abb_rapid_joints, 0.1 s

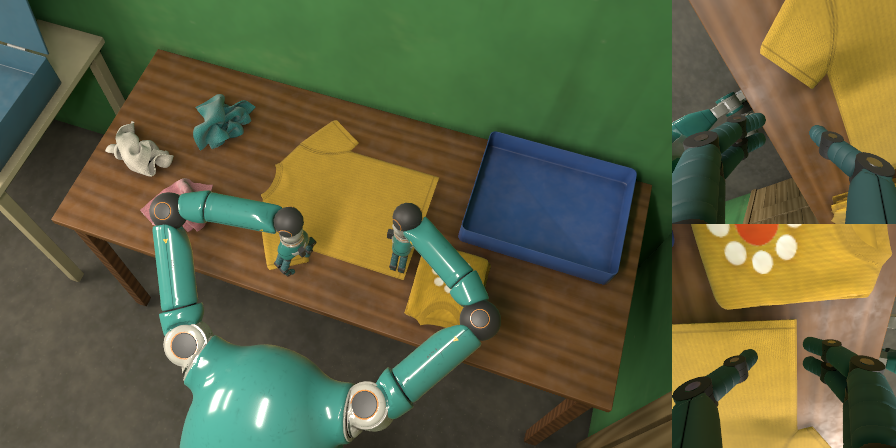R joints 133 70 -81 97 -73 94 57, 541 -180 106, 0 0 -100, -100 0 0, 47, tips 0 -37 146, 12 28 147, -12 28 147. L joints 146 63 -83 115 -63 90 54, 422 81 136, 0 0 -100, 88 -48 0, 46, tips 0 36 146, 12 -27 147, -12 -27 147. Torso joints 287. Base. Camera -207 -318 1775, 42 18 -89, 34 -94 -3
T_ROB_R: MoveAbsJ [133.5,69.6,-81.3,96.8,-72.8,94.3,56.9], vmax, fine, tool0;
T_ROB_R: g_MoveTo 47.2;
T_ROB_R: Set_thumb [0.0,-36.7,145.9];
T_ROB_R: Set_index [11.5,27.7,146.9];
T_ROB_R: Set_middle [-11.5,27.7,146.9];
T_ROB_L: MoveAbsJ [146.0,63.1,-83.4,115.0,-62.6,89.5,54.4], vmax, fine, tool0;
T_ROB_L: g_MoveTo 45.7;
T_ROB_L: Set_thumb [0.0,35.7,145.8];
T_ROB_L: Set_index [11.5,-27.1,146.8];
T_ROB_L: Set_middle [-11.5,-27.1,146.8];
Set_torso [287.2];
Set_base [0.0,0.0,0.0];

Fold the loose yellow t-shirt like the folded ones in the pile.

T_ROB_R: MoveAbsJ [132.9,69.2,-81.5,96.6,-73.2,93.7,56.9], vmax, fine, tool0;
T_ROB_R: g_MoveTo 39.8;
T_ROB_R: Set_thumb [0.0,-34.7,144.9];
T_ROB_R: Set_index [11.5,24.7,145.9];
T_ROB_R: Set_middle [-11.5,24.7,145.9];
T_ROB_L: MoveAbsJ [145.9,65.2,-86.3,115.7,-63.6,87.7,61.5], vmax, fine, tool0;
T_ROB_L: g_MoveTo 37.8;
T_ROB_L: Set_thumb [0.0,33.7,144.8];
T_ROB_L: Set_index [11.5,-23.1,145.8];
T_ROB_L: Set_middle [-11.5,-23.1,145.8];
Set_torso [289.1];
Set_base [0.1,0.1,0.0];
